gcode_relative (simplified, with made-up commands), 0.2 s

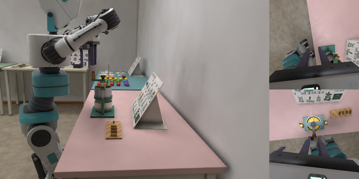R 300 -15 331, 0 0 -100, -58 -81 0, 31. L 299 185 290, 0 0 -100, 93 -36 0, 38. Base. Camera -62 -1310 474, 45 87 -23, 89 -45 4

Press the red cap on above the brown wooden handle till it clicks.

T1 G91 G1 X0.2 Y-0.3 Z50.7 A0.0 B0.1 C0.0 S59.7
